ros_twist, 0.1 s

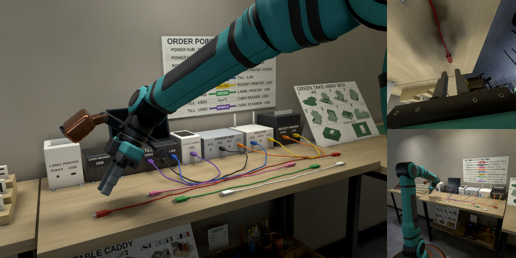R 604 399 68, -12 56 -82, -98 -21 0, 18. Camera -97 413 330, 93 -32 -19, -34 -94 -5

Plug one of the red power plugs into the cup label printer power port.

twist: {linear: {x: -0.009, y: 0.005, z: -0.080}, angular: {x: 0.00, y: 0.00, z: 0.00}}
gripper: {position: 0.018}
